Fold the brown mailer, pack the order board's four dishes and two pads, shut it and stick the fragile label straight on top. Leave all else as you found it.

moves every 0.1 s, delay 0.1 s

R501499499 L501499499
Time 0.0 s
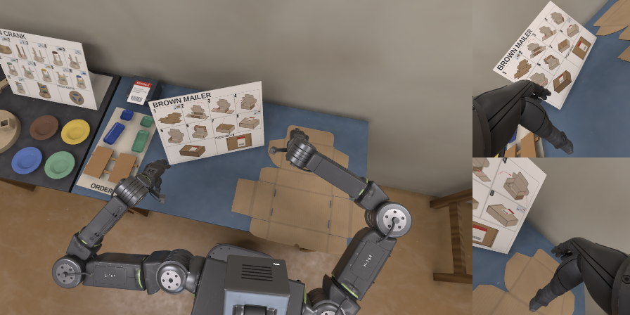C569 R547724350500600500524500597081t513490603i518589604m503590605r489590602l476588586e601686279 L432731320500600500476500403081t513510603i518411604m503410605r489410602l476412586e379716246

R501498499 L501497499
R501493499e500494500 L501493499e500494501
R501487498e500488500 L500487499e500487500
R501479498e500480500 L500479499e500480500
R501473498e499475500 L500473498e500474501
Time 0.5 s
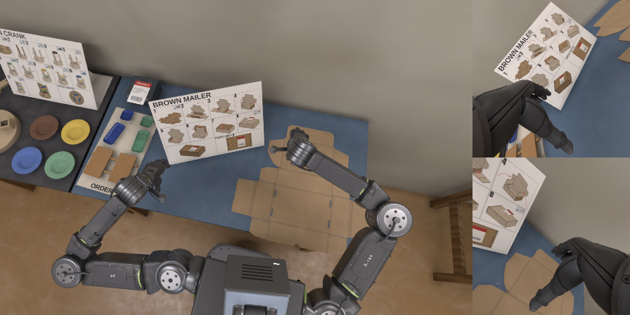C569 R547722350500600500524500597081t513490603i518589604m503590605r489590602l476588586e601684279 L432729320500600500476500403081t513510603i518411604m503410605r489410602l476412586e380715247

R500469499e499473500 L501469498e500473503
R500469499e499473501 L501468498e500472503
R500468499e499472501 L501468499e500471503
R501470499e500471500 L501470499e500471502
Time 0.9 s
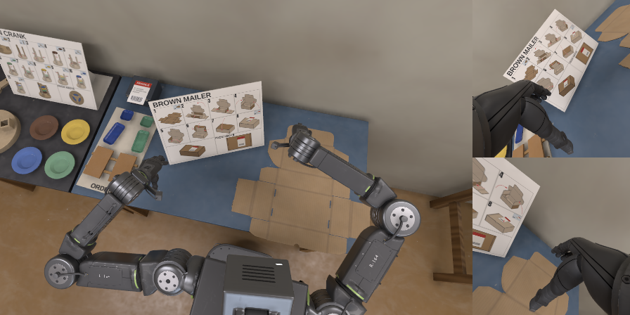C569 R547713350500600500524500597081t513490603i518589604m503590605r489590602l476588586e601676279 L432720320500600500476500403081t513510603i518411604m503410605r489410602l476412586e379707247

R501472499e500472500 L501472499e500472501
R501473498e500473500 L501472499e500472501
R501472498e500473500 L501472499e500472501
R501473499e500473500 L501472499e500473500
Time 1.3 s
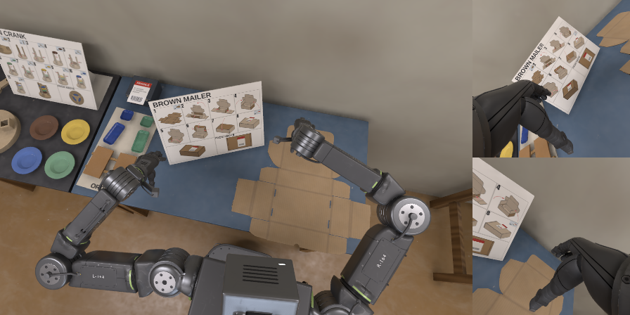C569 R547704350500600500524500597081t513490603i518589604m503590605r489590602l476588586e601667279 L432711320500600500476500403081t513510603i518411604m503410605r489410602l476412586e379698247

R501471499e500472500 L501471498e500471500
R501471499e500472501 L500471498e500471500
R501470498e500472501 L500470498e500471500
R501470498e500471500 L501470499e500470501
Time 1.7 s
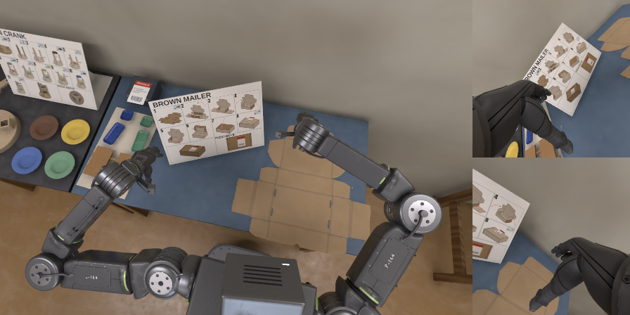C569 R547695350500600500524500597081t513490603i518589604m503590605r489590602l476588586e601657279 L432702320500600500476500403081t513510603i518411604m503410605r489410602l476412586e379688247

R501471499e499472500 L501471499e500471501
R500474499e499474501 L501473499e500473501
R500475499e500474501 L501475498e500473500
R500477498e500475501 L501477498e500473497
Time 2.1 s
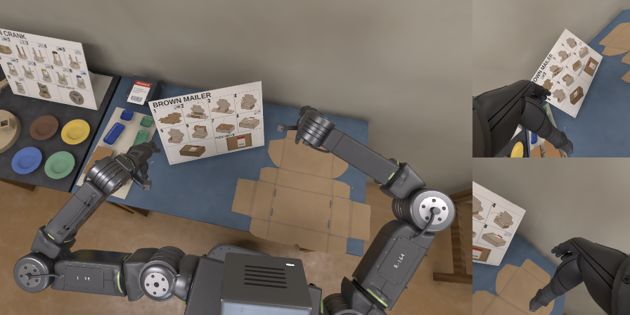C569 R547686350500600500524500597081t513490603i518589604m503590605r489590602l476588586e601648279 L432693320500600500476500403081t513510603i518411604m503410605r489410602l476412586e379679247

R501482498e501480501 L501482498e500478498
Le500486499
hold
hold
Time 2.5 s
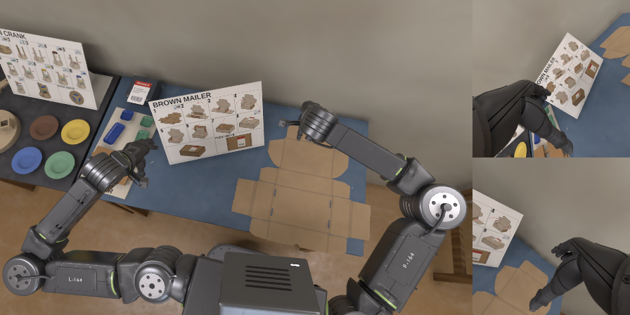C569 R547680350500600500524500597081t513490603i518589604m503590605r489590602l476588586e601642279 L432687320500600500476500403081t513510603i518411604m503410605r489410602l476412586e380672246

hold
L500498499
hold
hold
B499497500
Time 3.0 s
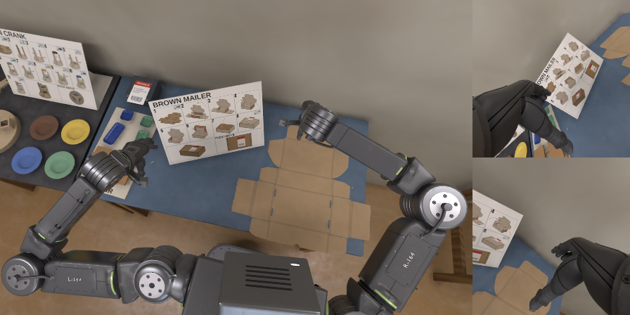C569 R547680350500600500524500597081t513490603i518589604m503590605r489590602l476588586e601641279 L432686320500600500476500403081t513510603i518411604m503410605r489410602l476412586e379672246

B497488502
B493474504
B489461505
B486451506
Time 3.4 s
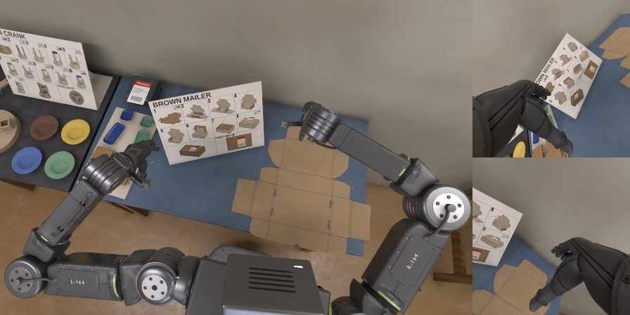C569 R549680348501600500523500597081t513490603i518589604m503590605r489590602l476588586e606641277 L435687318501600500477500403081t513510603i518411604m503410605r489410602l476412586e384672243

B485445507
B484444508
B485447508
B488455506
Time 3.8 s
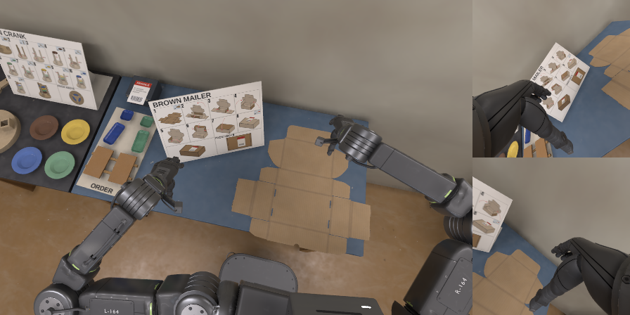C569 R570679336500600500521500598081t513490603i518589604m503590605r489590602l476588586e625641268 L456686303500600500479500402081t513510603i518411604m503410605r489410602l476412586e404672229

B491465505
B494478503
hold
hold
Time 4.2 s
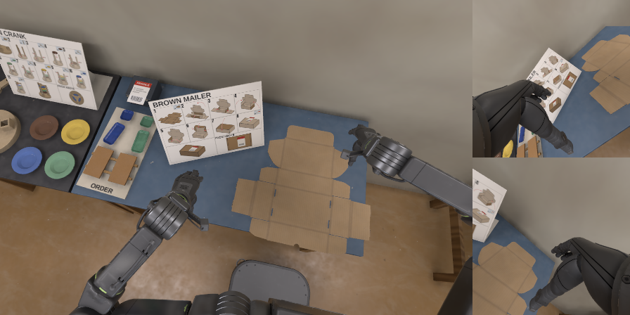C569 R582680329500600500520500598081t513490603i518589604m503590605r489590602l476588586e638642262 L469686295500600500480500402081t513510603i518411604m503410605r489410602l476412586e418672220

hold
hold
hold
hold
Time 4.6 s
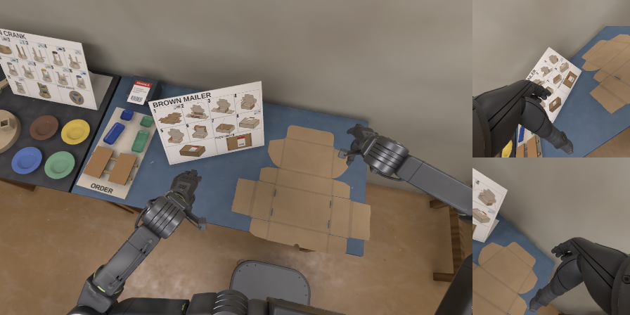C569 R580680330500600500520500598081t513490603i518589604m503590605r489590602l476588586e638641262 L467687296501600500480500402081t513510603i518411604m503410605r489410602l476412586e418672219

hold
hold
hold
hold
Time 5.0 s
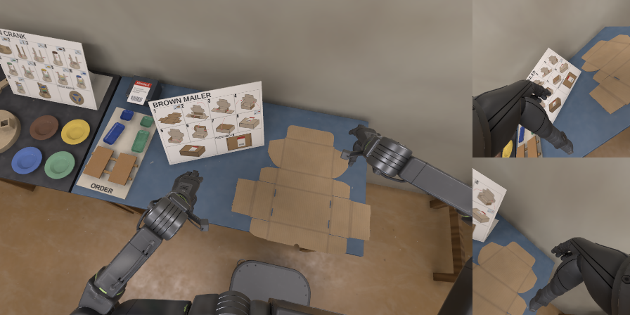C569 R581679330500600500520500598081t513490603i518589604m503590605r489590602l476588586e638641262 L468686295500600500480500402081t513510603i518411604m503410605r489410602l476412586e418672219

hold
hold
hold
Li499500500m500508500r500503501
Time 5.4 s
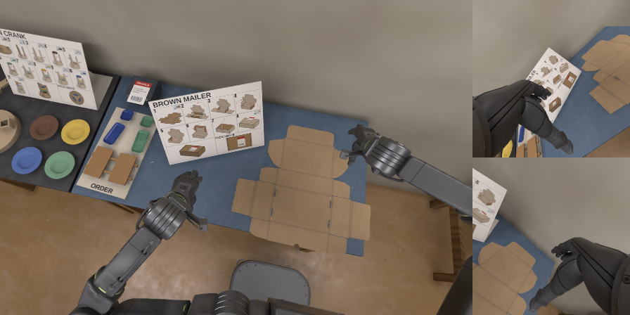C569 R581679330500600500520500598081t513490603i518589604m503590605r489590602l476588586e638641262 L468686295500600500480500402081t513510603i518411604m503410605r489410602l476412586e418672219

Li497500500m500529494r500520500l501510505
Li496500500m501546476r501549484l504536503
Li496500500m502542464r502551462l506553484
Lm502523467r502533458l505542462
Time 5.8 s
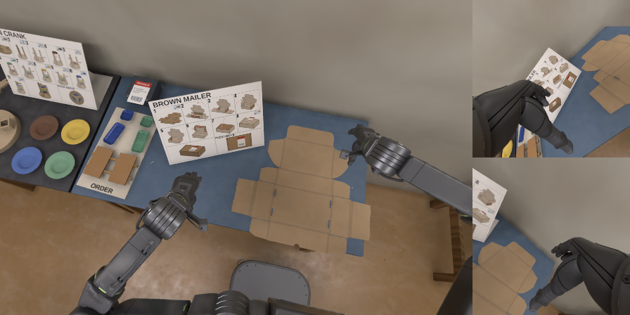C569 R581679330500600500520500598081t513490603i518589604m503590605r489590602l476588586e638641262 L468686295500600500480500402072t513510603i515411604m503440598r490434601l478425591e418672219

Lm502507482r501510472l502518464
Lm500502493
Lm500501496l500500493
Lm500500497r500499496l500500496
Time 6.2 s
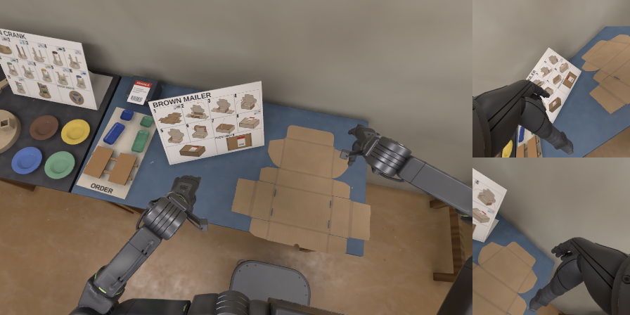C569 R581679330500600500520500598081t513490603i518589604m503590605r489590602l476588586e638641262 L468686295500600500480500402060t513511603i513412604m505463566r491467560l482467554e418672219

Ri499500500m500492500r500497501
Ri497500500m500471494r500480500l501490505
Ri496500500m501453476r501451484l504464503
Ri496500500m502458464r502449462l506447484
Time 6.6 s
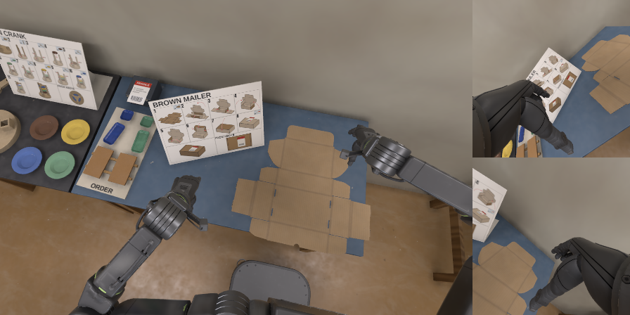C569 R581679330500600500520500598081t513490603i517589604m503578605r489584603l477586587e638641262 L468686295500600500480500402060t513511603i513412604m505463563r491466556l482467550e418672219

Rm502477467r502467457l505458462
Rl502482463
Rm500498493l500498479
Rm500500496
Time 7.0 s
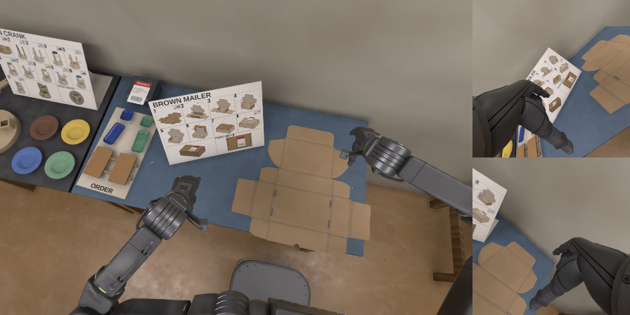C569 R581679330500600500520500598060t513489603i513588604m505537567r491533561l482532557e638641262 L468686295500600500480500402060t513511603i513412604m505463563r491466556l482467550e418672219

Rm500500497r500501497l500500497
Rr500501497 L499500499
L497502501499500499500
L493505503499501498500e501508499
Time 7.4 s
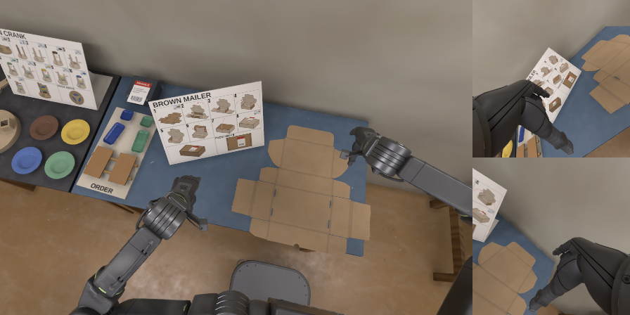C569 R581679330500600500520500598060t513489603i513588604m505537563r492534556l482533550e638641262 L468686295500600500480500402060t513511603i513412604m505463563r491466556l482467550e418672219

L489509506498502496500e502514500
L485514508497503494500e503521499
L482520511497504493500e504524498
L482527513497506491500e506528499
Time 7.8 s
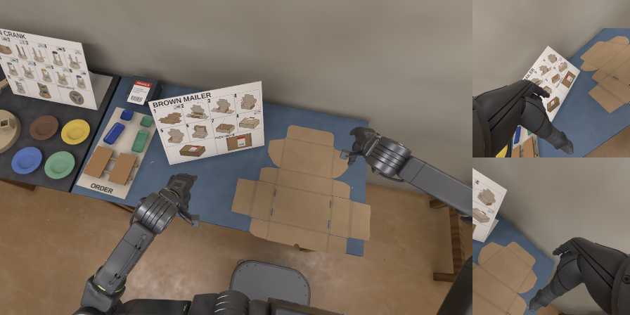C569 R581679330500600500520500598060t513489603i513588604m505537563r492534556l482533550e638642262 L464690298505600497478498402060t513511603i513412604m505463563r491466556l482467550e419675219

L483534516497508490500e508533502
L487542518498510488500e511539506
L494549521499512487500e514542510
L504557524500515486500e518546517
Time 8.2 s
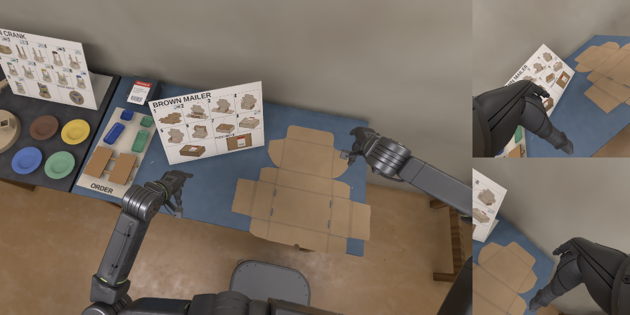C569 R581679330500600500520500598060t513489603i513588604m505537563r492534556l482533550e638641262 L459701303517598493469498405060t513511603i513412604m505463563r491466556l482467550e421685219

L516562527501518485500e522547524
L530565530502521486500e527546532
L544565532504523487500e531544539
L558563533506526488500
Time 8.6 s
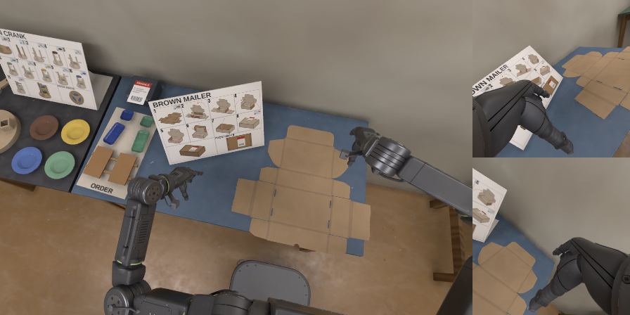C569 R581679330500600500520500598060t513489603i513588604m505537563r492534556l482533550e638641262 L464721312531594488450505413060t513511603i513412604m505463563r491466556l482467550e427700226

L570559533509528490500
L578553532511529493500e540526554
L583546530512530496500e541517556
L583538527514530498500e540508557
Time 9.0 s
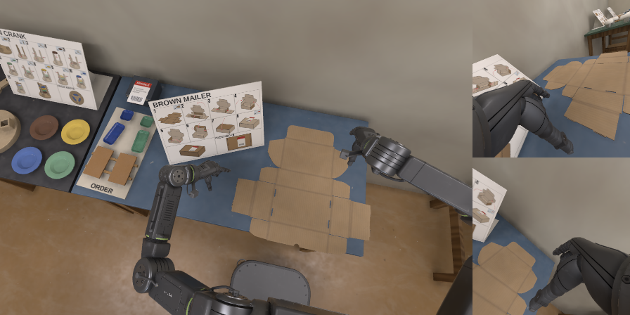C569 R581679330500600500520500598060t513489603i513588604m505537563r492534556l482533550e639641262 L486741324537592484427518434060t513511603i513412604m505463563r491466556l482467550e439712241

L578531524515530501500e539501555
L571524521516528503500e537495552
L562518519516526505500e535490548
L552513517515524506500e532487542
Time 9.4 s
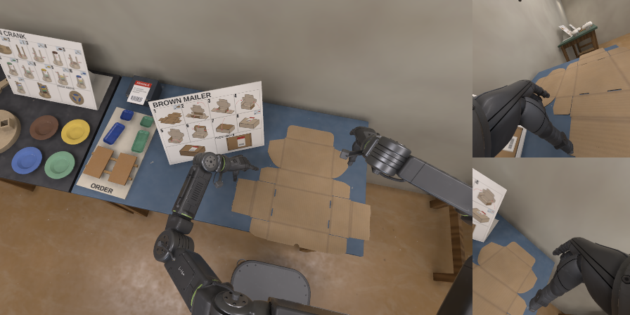C569 R581679330500600500520500598060t513489603i513588604m505537563r492534556l482533550e638641262 L510751332531594487410525465060t513511603i513412604m505463563r491466556l482467550e451713259

L541509515514521507500e528485537
L531506513513517507500e523485530
L523503511511514507500e519486524
L516501508509510505500e515489518
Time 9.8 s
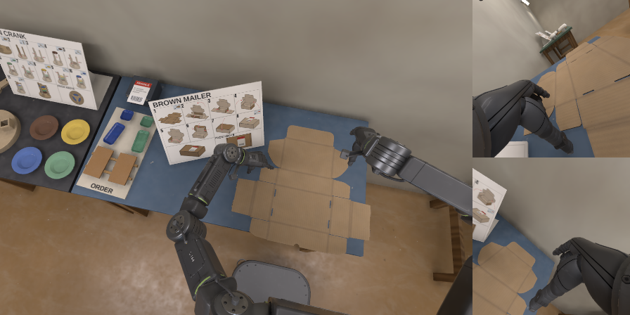C569 R581679330500600500520500598060t513489603i513588604m505537563r492534556l482533550e638641262 L523755338522598495403521490060t513511603i513412604m505463563r491466556l482467550e460709272

L510500505506507504500e511493512
Le506496506
hold
hold
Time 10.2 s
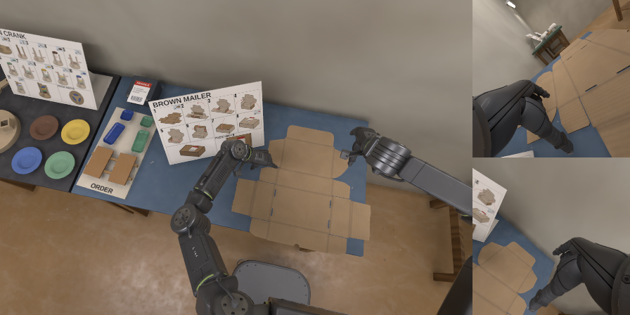C569 R581679330500600500520500598060t513489603i513588604m505537563r492534556l482533550e639641262 L526756340517599500401517499060t513511603i513412604m505463563r491466556l482467550e464706277

hold
hold
hold
hold
L501499498
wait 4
R499501498499500501500
R496506496497500505500
R492512492493500511500
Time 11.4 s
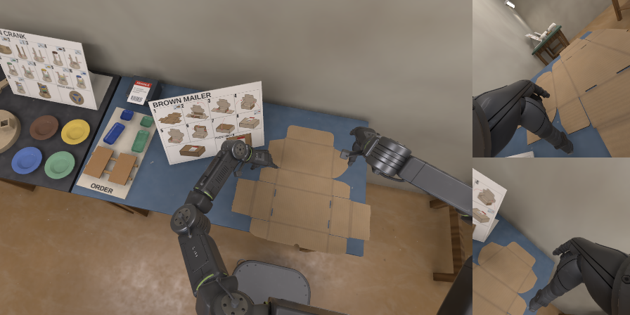C569 R581680330500600500520500598060t513489603i513588604m505537563r492534556l482533550e639641262 L527755340517599500401517500060t513511603i513412604m505463563r491466556l482467550e464706277

R487519488489500517500
R482523483485500524500e510521499
R476525479481501532500e512525498
R471524475477503539500e515532496
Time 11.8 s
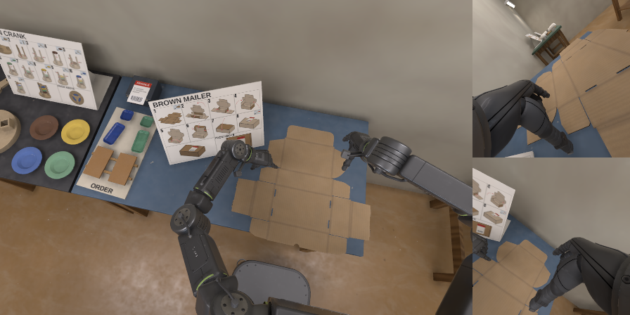C569 R577685326484598489519514597060t513489603i513588604m505537563r492534556l482533550e640646262 L527755340517599500401517500060t513511603i513412604m505463563r491466556l482467550e464706277

R468519473473506547500e516536494
R468511473470510553500e518542491
R472499478467515558500e520546487
R480487486463521562500e521550482 L500498499
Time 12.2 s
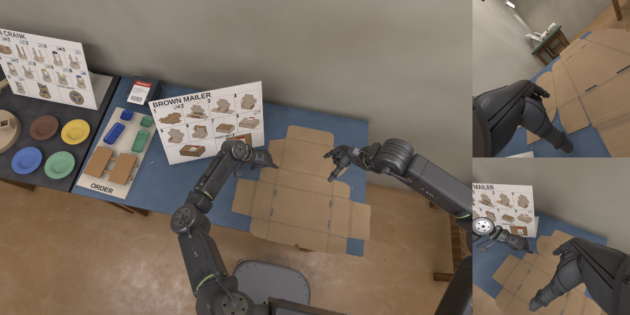C569 R565691317441574466509547588060t513489603i513588604m505537563r492534556l482533550e645656260 L527756340517599500401517500060t513511603i513412604m505463563r491466556l482467550e464707277

R494479498460527566500e521554477
R513475513457533568500e521552472
R536478528453539568500e520554466
R562488542449544568500e519551461
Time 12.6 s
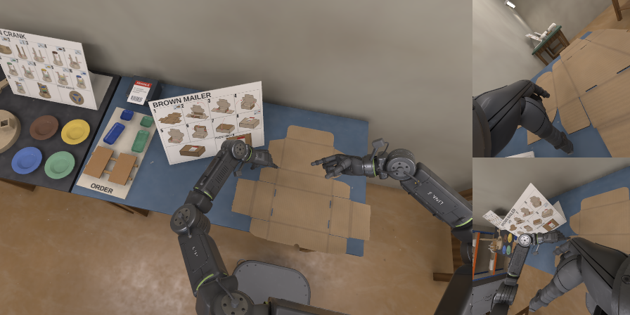C569 R559684315404502471483578560060t513489603i513587604m505537563r492534556l482533550e652672254 L527755340517599500401517500060t513511603i513412604m505463563r491466556l482467550e464706277

R587506550445548566500e518548456
R609531550442551564500e517543452
R624559542439553561500e516537449
R633587525437554558500e515531446
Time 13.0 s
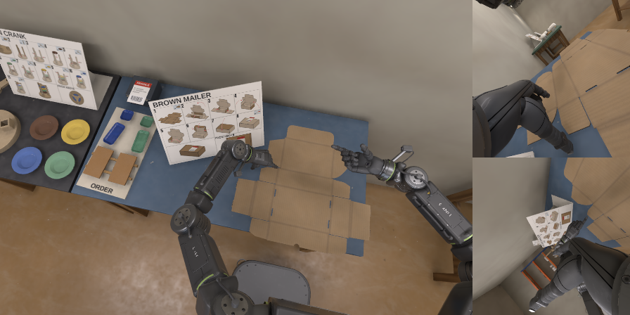C569 R583681333431438537445579529060t513489603i513587604m505537563r492534556l482533550e659687241 L527755340517599500401517499060t513511603i513412604m505463563r491466556l482467550e464706277

R633610503435553554500
R625626477434551551500
R610631454434548549500
R589625440436546548500e506509460
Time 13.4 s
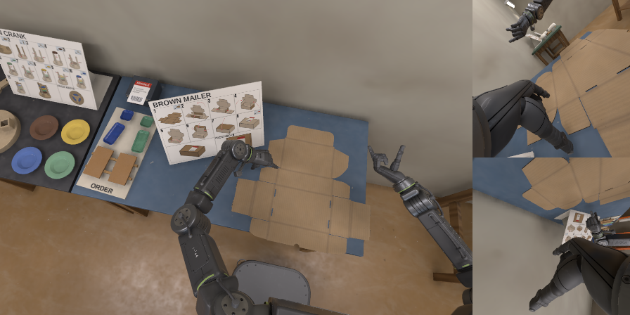C569 R628712340505469595418553522060t513489603i513587604m505537563r492534556l482533550e664695223 L527755340517599500401517500060t513511603i513412604m505463563r491466556l482467550e464706277

R561611442439543547500e499512478
R525589458442536547500e489519502
R489563480448527546500e481522525
R459537497454518544500e475522540
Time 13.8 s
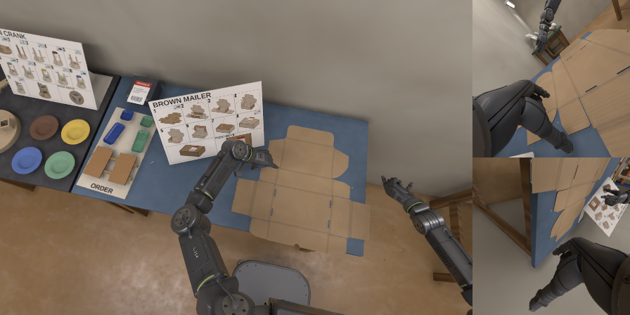C569 R653752323545547576411526537060t513489603i513587604m505537563r492534556l482533550e665699214 L527755340517599500401517499060t513511603i513412604m505463563r491466556l482467550e464706277

R441516506460510541500
R434499507466504538500
R434488506471499534500
R440481503477496530500
